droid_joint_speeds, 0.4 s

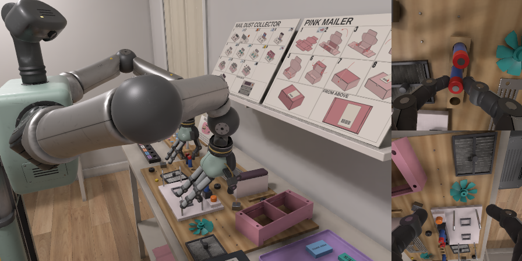R joints 129 60 -125 119 -68 23 -31, 464 -264 174, 1 25 -97, -100 1 -1, 76, tips 0 -48 145, 23 103 129, 0 46 146, -23 100 131. L joints 110 31 -125 93 -65 16 -31, 572 216 72, 0 1 -100, 100 -1 0, 12, tips 0 15 145, 23 -97 134, 0 -15 146, -23 -97 134. Torso joints 663. Base. Camera 145 -936 614, 35 88 -32, 92 -39 -4

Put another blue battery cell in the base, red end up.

[0.00, 0.00, 0.00, 0.00, 0.00, 0.00, 0.00, 0.40, 0.000, 0.000, 0.000, 0.000, 0.000, 0.000, 0.000, 0.000, 0.000, 0.000, 0.000, 0.000, 0.14, -0.01, 0.08, 0.04, -0.14, 0.12, 0.03, 1.00, 0.000, 0.000, 0.000, 0.000, 0.012, 0.008, 0.000, 0.003, 0.000, 0.000, 0.015, 0.010, 0.000, 0.000, 0.000, 0.000]
